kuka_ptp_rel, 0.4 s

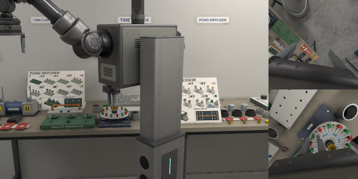R joints 86 16 -112 104 -69 -9 67, 457 -126 103, 0 -1 -100, -94 -33 0, 23. L joints -14 136 19 107 -72 41 128, 418 477 481, 0 0 -100, 0 100 0, 110. Torso joints 832. Base. Camera -899 822 587, 74 -63 -23, -64 -76 0

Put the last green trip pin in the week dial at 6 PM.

R: PTP_REL {A1 9.39, A2 5.11, A3 -0.90, A4 9.97, A5 -0.21, A6 5.46, A7 4.15}
R: GRIP(62.8)
L: PTP_REL {A1 -0.06, A2 0.25, A3 0.10, A4 -0.21, A5 -0.06, A6 0.24, A7 -0.06}
SET_torso({t1 -1.5})
